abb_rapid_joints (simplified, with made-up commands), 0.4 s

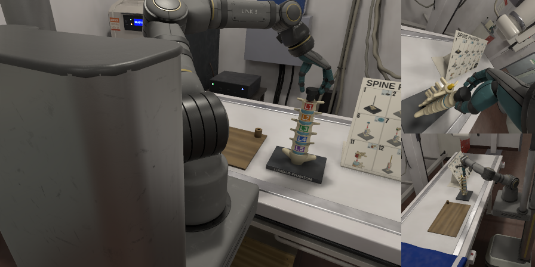R joints -53 58 -91 97 40 55 33, 515 -132 270, 0 1 -100, 35 -94 -1, 37, tips 13 15 105, 20 65 105, 5 64 105. Torso joints 569. Base. Camera -279 -195 515, 78 41 -47, 47 -88 1
MoveAbsJ [-52.5,58.0,-90.7,96.8,39.5,54.7,32.6], v10, fine, tool0;
g_MoveTo 37.2;
Set_thumb [13.2,14.8,104.7];
Set_index [20.2,64.7,105.4];
Set_middle [5.4,64.4,105.0];
Set_torso [568.8];
Set_base [0.0,0.0,0.0];

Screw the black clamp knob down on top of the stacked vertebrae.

MoveAbsJ [-43.7,23.5,-71.3,107.8,43.0,32.4,-29.6], v400, fine, tool0;
g_MoveTo 39.4;
Set_thumb [12.7,12.9,104.6];
Set_index [20.2,65.8,105.3];
Set_middle [5.3,64.5,105.0];
Set_torso [567.9];
Set_base [0.1,0.0,0.0];
